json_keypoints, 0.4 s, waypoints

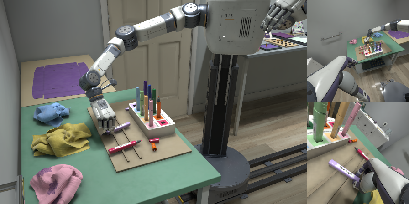R 547 -555 832, 1 0 -100, 72 69 0, 4, tips 15 32 124, 16 59 126, 6 44 72, -10 40 64, -21 39 58. L 401 79 1254, -31 -16 -94, -60 80 6, 96, tips 15 12 123, 21 -106 124, 4 -106 125, -13 -107 122, -28 -104 102. Base. Camera 1503 -284 1456, -89 -8 -45, -9 100 0
{"right": {"points": [546.6, -554.9, 952.1, 538.9, -563.8, 832.1, 556.1, -547.1, 832.1], "thumb": [15.1, 32.5, 124.3], "index": [15.8, 59.1, 125.5], "middle": [6.3, 43.8, 72.1], "ring": [-9.5, 40.2, 63.9], "little": [-21.0, 39.2, 57.5]}, "left": {"points": [437.7, 98.8, 1366.0, 366.1, 125.4, 1256.8, 435.9, 33.0, 1250.2], "thumb": [15.0, 12.0, 123.1], "index": [21.1, -105.6, 124.2], "middle": [4.0, -106.2, 125.3], "ring": [-12.5, -106.9, 121.5], "little": [-28.1, -104.4, 102.2]}, "base": [0.0, 0.0, 0.000]}

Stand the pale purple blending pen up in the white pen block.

{"right": {"points": [518.6, -548.2, 984.2, 526.8, -557.4, 864.4, 540.1, -542.6, 865.8], "thumb": [16.0, 40.4, 122.3], "index": [16.7, 51.3, 123.7], "middle": [6.5, 43.8, 67.6], "ring": [-9.5, 40.1, 59.6], "little": [-20.8, 39.2, 54.0]}, "left": {"points": [437.7, 98.9, 1366.1, 366.0, 125.4, 1256.9, 435.8, 33.0, 1250.2]}}
